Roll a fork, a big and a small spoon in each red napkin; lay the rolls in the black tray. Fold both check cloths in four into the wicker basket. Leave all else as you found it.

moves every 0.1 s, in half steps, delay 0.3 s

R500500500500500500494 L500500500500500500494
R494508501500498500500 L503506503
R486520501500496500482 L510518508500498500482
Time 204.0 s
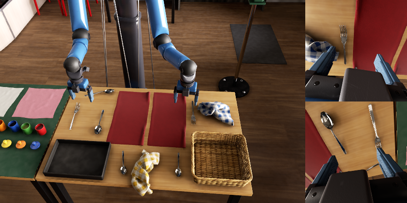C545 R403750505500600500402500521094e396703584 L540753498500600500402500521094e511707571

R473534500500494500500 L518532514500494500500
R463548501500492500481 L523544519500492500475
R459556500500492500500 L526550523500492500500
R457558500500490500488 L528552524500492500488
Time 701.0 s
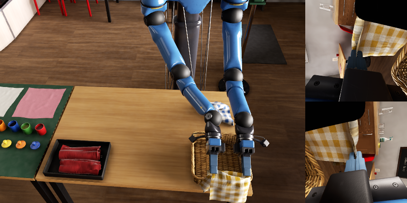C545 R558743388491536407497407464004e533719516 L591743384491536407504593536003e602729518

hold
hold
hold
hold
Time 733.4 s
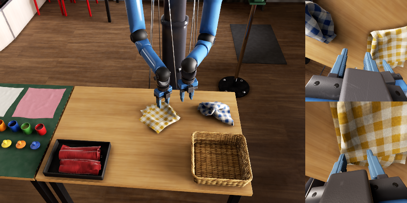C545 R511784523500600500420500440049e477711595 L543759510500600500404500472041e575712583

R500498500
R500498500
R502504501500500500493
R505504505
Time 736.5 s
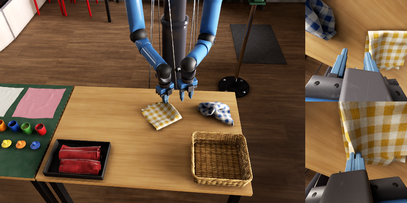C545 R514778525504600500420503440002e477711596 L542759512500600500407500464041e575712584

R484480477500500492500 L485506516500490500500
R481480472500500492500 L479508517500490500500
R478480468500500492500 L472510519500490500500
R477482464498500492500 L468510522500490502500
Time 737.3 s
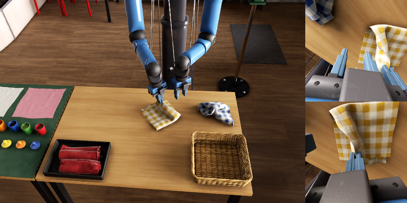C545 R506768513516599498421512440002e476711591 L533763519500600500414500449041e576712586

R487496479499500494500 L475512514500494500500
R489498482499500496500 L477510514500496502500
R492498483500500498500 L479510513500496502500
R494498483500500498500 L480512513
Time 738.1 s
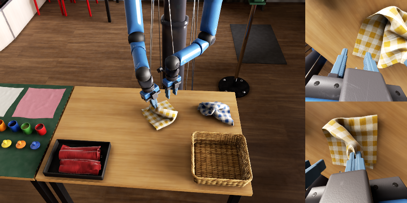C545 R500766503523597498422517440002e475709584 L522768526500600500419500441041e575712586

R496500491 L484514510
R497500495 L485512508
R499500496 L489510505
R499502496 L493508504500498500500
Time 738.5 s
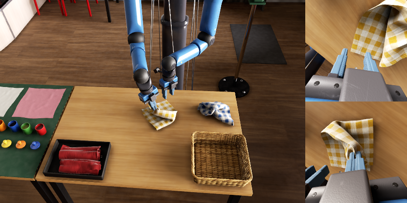C545 R498766500524597497422518440002e475708581 L518771529500600500420500441041e574712585

L495504503
hold
L498500500
hold
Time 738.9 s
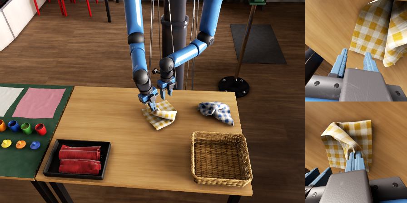C545 R498767499524597497422518440002e475708580 L516773530500600500420500440041e574712585

hold
L502510501500500502500
L503520505499500502500
L504528507497500503500
L504532507497500505500
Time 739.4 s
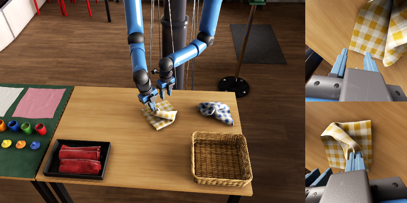C545 R498767499524597497422518440002e475708580 L515774530499600500420499440041e574712585

L503530505497500505500
L503524503497500503500
L500520502497500503500
L500518502
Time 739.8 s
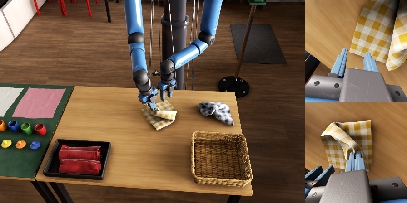C545 R498767499524597497422518440002e475708580 L516779531497600498420497440041e575712587

L500514502
L500510502499500502500
L500506500
L502504500
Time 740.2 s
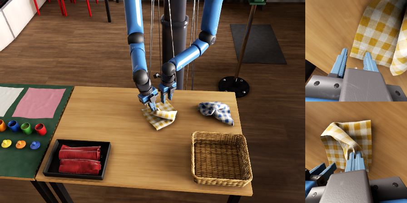C545 R498767499524597497422518440002e475708580 L516785532495600496420494440041e577712588

hold
hold
hold
L500502500
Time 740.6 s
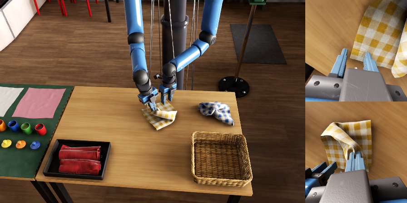C545 R498767499524597497422518440002e475708580 L516786532494600496420493440041e577712588

L500506500
L498508500
L498508500
L500506500
hold
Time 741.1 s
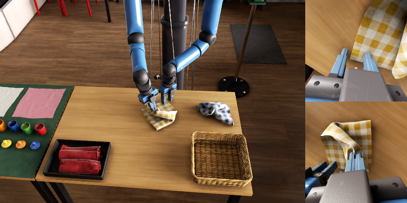C545 R498767499524597497422518440002e475708580 L516787532494600496420493440041e577712588

L500506500500500500492
L497506497
L495506495500500502486
L490504492
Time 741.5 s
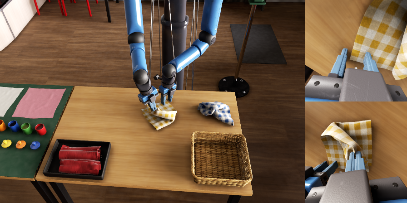C545 R498767499524597497422518440002e475708580 L516787532494600496420493440041e576712587

L493504496498500500492
L490504492
L493504496500500500494
L495504497
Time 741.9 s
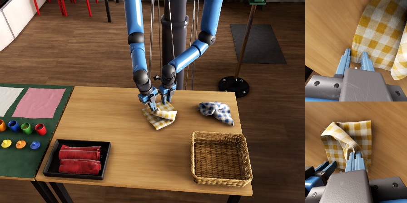C545 R498767499524597497422517440002e475708580 L515787531494600496420493440021e575712587

L495506497502500500494
L495506497
L497506497500500500495
L495506497
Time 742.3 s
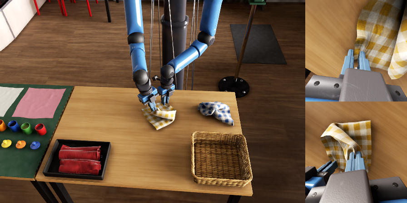C545 R498767499524597497422518440002e474708580 L514787530494600495420493440014e575712586

L495506497
L498506499
hold
hold
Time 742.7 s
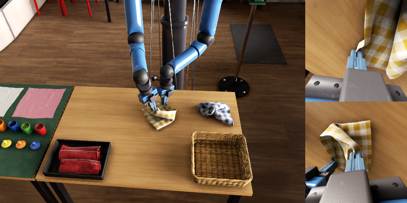C545 R498767499524597497422518440002e475708580 L513787529494600495420492440003e574712585

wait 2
R496492499 L508490498500504498500
R490484500496500501500 L514472497500510498500
R484478500495500503500 L519454495499514496500
R482474500493500504500 L526442496499516494500
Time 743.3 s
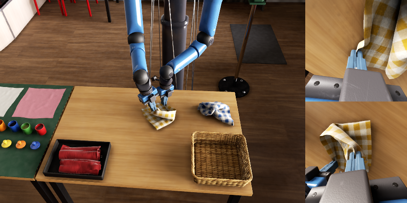C545 R498766499524597497422518440002e474708580 L512787529494600495420492440003e574712585

R482474502493500504500 L525440494497516495500
R482474502493500506500 L525444494497518495500
R484474500493498506500 L523450492497520495500
R483476498491498504500 L522456490494520493500
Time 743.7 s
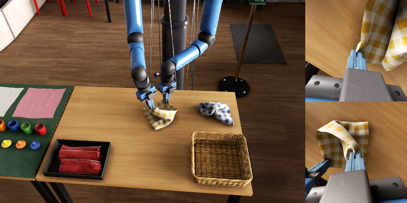C545 R494761499522597493422513439002e474709583 L517776528496600495414494449003e576712587

R483476498491498506500 L522462490492522494500
R484476500491498506500 L522464490491524496500
R485476499489496507500 L520464489491526496500
R487476499490496509500 L521466487490528494500
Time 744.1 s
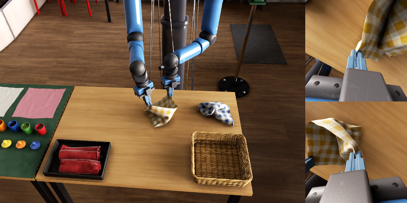C545 R491756499518598488422507438002e473709585 L522767526499600492408496461003e578712589

R487476499490496509500 L521468485488530495500
R487476499490494509500 L519470485488530495500
R487478499490494509500 L517472484488530495500
R487480499490496509500 L517474484486532495500
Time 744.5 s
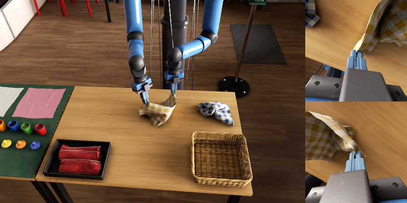C545 R487750499512597480424496436002e473710589 L527758523500599484401497484003e580712592

R485480499490496509500 L517476484486532493500
R485480499490494509500 L514476482488532493500
R488484501490494509500 L512478483488534493500
R488486501490494511500 L510480483487534491500
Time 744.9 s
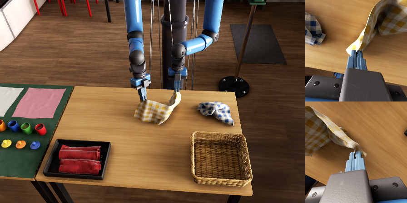C545 R484746499508596474426488433002e473711591 L530752520499597476400500505003e582712594

R488486501490496511500 L508482482489532490500
R486488501492496508500 L506482482491532490500
R486490503492496508500 L504482481491532488500
R486490503492496510500 L504482481491532488500
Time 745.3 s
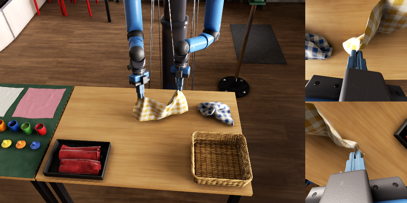C545 R481742499502594467431477432002e473711594 L533747516497594467405507530003e583712596

R488490501492496510500 L505482478491532488500
R488490501492496508500 L505484478490530486500
R488490503494496508500 L503484477492530485500
R486492503494498510500 L502484475492530485500
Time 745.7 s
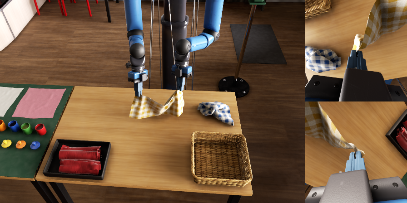C545 R478739499496592460435467431002e472712598 L534743511496592461418519554003e582712595

R486492501494498510500 L502486475492528485500
R486492503494498510500 L500486475492528485500
R486494503494498510500 L500488473492528485500
R486494503494496508500 L500490473492526485500
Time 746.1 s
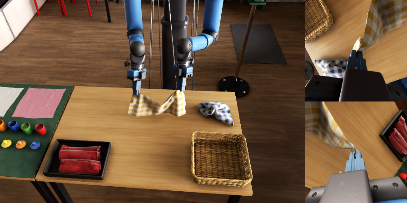C545 R476738500491589456439460431002e472712600 L535740506496590457433530568003e581712594

R486494503496496507500 L499490471492526485500
R484494504496498509500 L497492472492526485500
R484496502496498509500 L495494472493526487500
R484498502496496507500 L495496470493526489500
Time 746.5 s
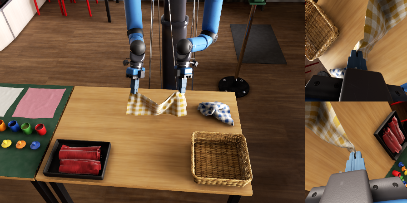C545 R473736500486587452444453432002e472712604 L535737500496588452453541578003e579712591

R482498504496496507500 L493496469491524490500
R482498504496496509500 L488496468491524490500
R482498504496496509500 L484496467492524492500
R481498505498496507500 L481496465492524492500
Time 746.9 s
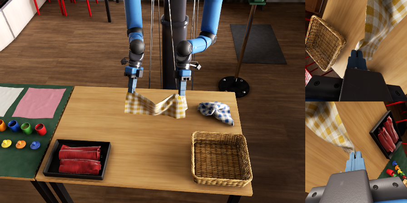C545 R469735501482584449449448432002e471712607 L534736492494585448476550583003e577712587

R481498505498498507500 L477498464492524492500
R480500503498498507500 L475498463492522494500
R478500503498500507500 L473498463493522496500
R479498505498500507500 L470498462493524496500
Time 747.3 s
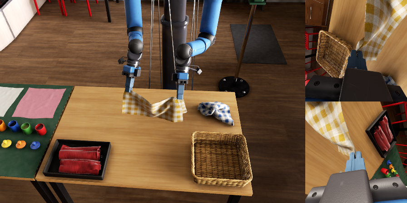C545 R464735502478582447454443432002e471712610 L530735485490582444495556583003e574712583

R479498505498502507500 L468498462493524496500
R479498505498504507500 L466496463493522498500
R479500505498504507500 L466498463494522499500
R479500505496506507500 L466498463494524499500
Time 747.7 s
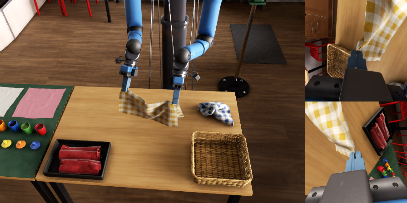C545 R460735503475580445457440432002e471712612 L524735478484580442510560579003e572711578

R479500505496508507500 L467498465492524500500
R479498505497510505500 L467498467492524500500
R479498505497514505500 L465500467494526501500
R477500506497516505500 L461500466494526501500
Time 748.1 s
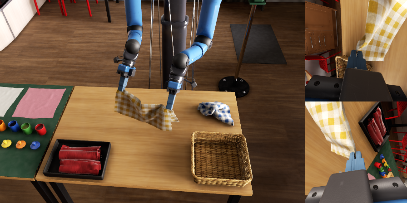C545 R455735505468577445458436436002e471712614 L515735468473577442526564572003e567710570

R477504506497516505500 L460502469494524501500
R477504508497518505500 L458502469494524501500
R478504510495518505500 L456502470494526501500
R478502510495518505500 L454502472494526501500
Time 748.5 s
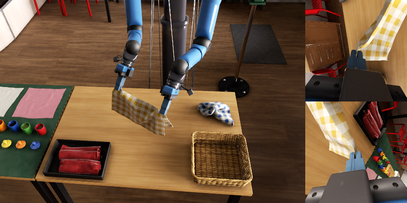C545 R451735506461575446454434441002e471712614 L508735462463574444538567564003e565708564

R480502509497518505500 L457502475495522503500
R483502506497514505500 L462502478497518503500
R487502505499510502500 L471502482496516501500
R491502504499508502500 L479500489498510500500
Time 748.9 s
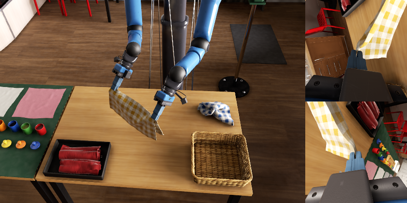C545 R445736508451572450449430450002e471712615 L498736455451571449548570553003e561704556

L491500496498504500500
R498500500
L500498502
hold
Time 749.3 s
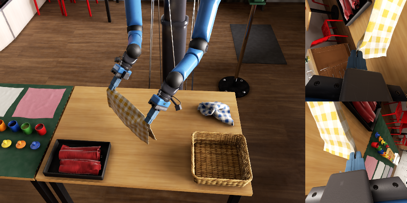C545 R442737509445570454447428455002e471712614 L491737451445570454553572545003e558701550

hold
hold
hold
hold
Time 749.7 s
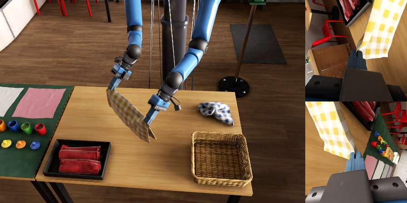C545 R442737509444569454447428456002e471712614 L490737451445569454553572545003e558701550

hold
hold
hold
hold
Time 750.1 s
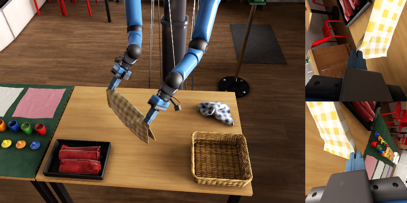C545 R442737509444569454447428455002e471712614 L490737451445569454553572545003e558701550

hold
hold
hold
hold
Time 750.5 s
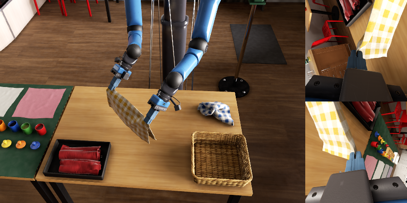C545 R442737509444569454447428455002e471712614 L490737451445569454553572545003e558701550

hold
hold
hold
hold
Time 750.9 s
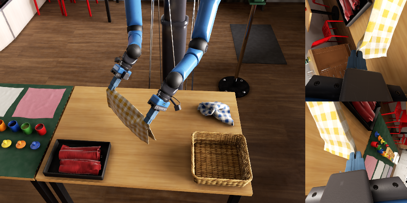C545 R442737509444569454447428455002e471712614 L490737451445569454553572545003e558701550

hold
R500504500 L500504500
R500508500 L498510499
R498512500 L498514499
R498516499 L498516499
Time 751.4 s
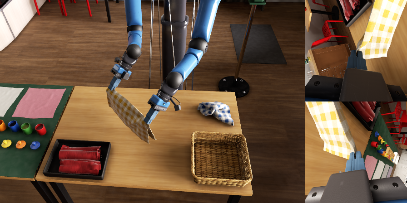C545 R442737509444569454447428455002e471712614 L490737451445569454553572545003e558701550

R498518499 L500516500
R500518500 L500516500
R500516500 L500518500
R500516500 L500516500
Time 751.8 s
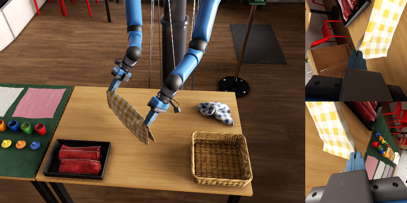C545 R442740508444569454447428455002e471712614 L490740451445569454553572545003e558701550

R500516500 L500514500
R500514500 L500514500
R502514501501500498500 L502516501501502498500
R503514505 L505514505
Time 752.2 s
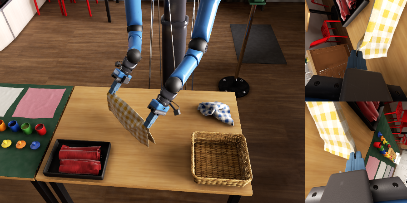C545 R442745508444569454447428455002e471712615 L490744451445569454553572545003e558701549

R509514510501500498500 L510512508503500497500
R516514515503500495500 L513514513503500497500
R521512518503500495500 L519514518503500495500
R521512518503500495500 L521514520503500495500
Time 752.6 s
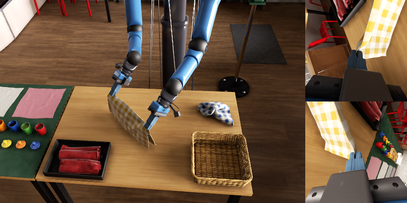C545 R442747509445570455446429455002e471712615 L491747451445570455554571545003e558701549

R521512518505500495500 L521514520505500495500
R521514520505500495500 L521512518505500495500
R521514520505500495500 L521514520505500495500
R521514518505500495500 L521514520505500495500
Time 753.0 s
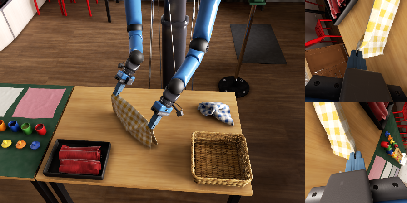C545 R447751513448574457443433453002e470712618 L495751455448574457557567548003e560703553

R521514520505500495500 L521512520503500495500
R522514522505500495500 L523514519503500495500
R524512521503500495500 L524514521505500495500
R524514521503500495500 L524514521505500495500
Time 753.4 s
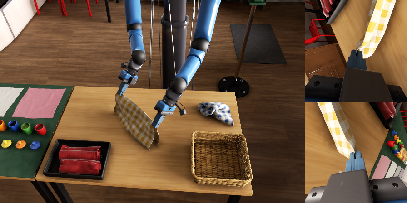C545 R451754517451577459441436450002e470711619 L500754459451577459559564550003e562704555

R524516521505500495500 L524514521505502495500
R524514521505500495500 L524514521505502495500
R526514521505500495500 L524516521505500495500
R523516519505500495500 L523516519503500495500
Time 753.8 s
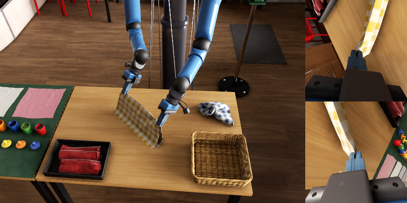C545 R457757521454580461439440449002e469711622 L505757463454580462561560552003e564706559

R521516520505502495500 L523514519503500495500
R521516520505500495500 L521516520505500495500
R521516520505500495500 L521516518505500495500
R521518518505500495500 L521518518505500495500
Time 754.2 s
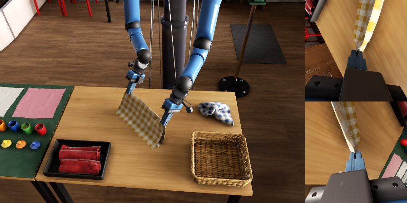C545 R462760525457583464436444447002e467711624 L510760468457583464564556553003e566707562

R521518518505500495500 L521518520505500495500
R521516518504500493500 L521518520504500493500
R521516520504500493500 L521518518504500493500
R521518520505500495500 L521518518505500495500
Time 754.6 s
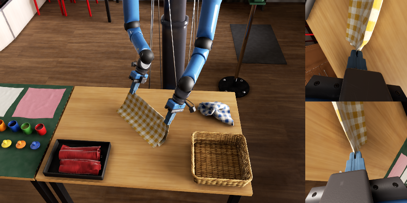C545 R468765530460586468434449445002e466710625 L516765472460586468566551555003e568709566

R519518518505500495500 L519516518505500495500
R518518516505500495500 L519516518505500495500
R520518516505500495500 L520518516505500495500
R521518518505500495500 L520518516505500495500
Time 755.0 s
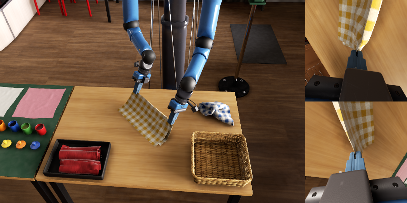C545 R472768534464588470432453443002e465710625 L520768476464588470568547557003e569709567

R519516518505500495500 L519516518503500495500
R518516516505500495500 L519516518503500495500
R518516516503500495500 L518516516505500495500
R518516516503500495500 L518516516
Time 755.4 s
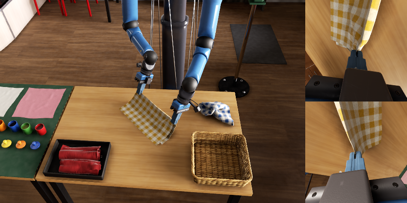C545 R476772537467591473430458442002e463710626 L524772479468591473570542558003e570710569

R518516516505500495500 L518518516503500497500
R518516516505500495500 L518518516505500495500
R518516514503500495500 L516516517505500495500
R518518514503500495500 L516516515503500495500
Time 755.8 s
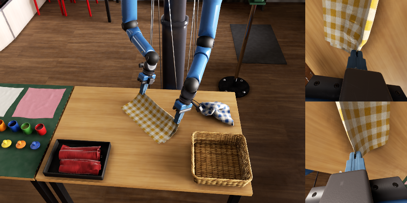C545 R481777541471593476429463441002e462710626 L529777483471592476571538560003e572711572

R516518517505500495500 L518516514503500495500
R516516515505500495500 L516516515505500495500
R515514513 L514516515
R513512511503500497500 L513514511503500497500
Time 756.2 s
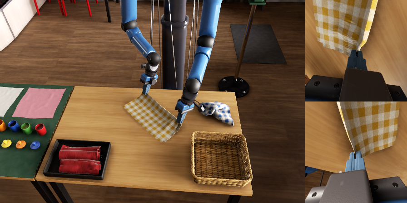C545 R485781544474594479427467440002e461710625 L533780487474594479572534561003e573711574

R510508508 L510510508
R507506504501500498500 L507504504501500498500
R503504503
R500500502
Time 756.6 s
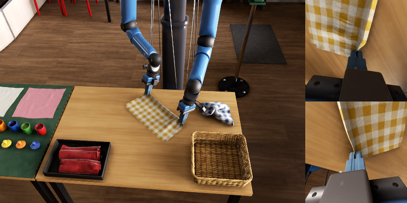C545 R487783547476595481427470439002e461710625 L536783489476595481573531561003e573711575

L500500500
hold
hold
hold
R500500500500500500510 L500498500500500500510
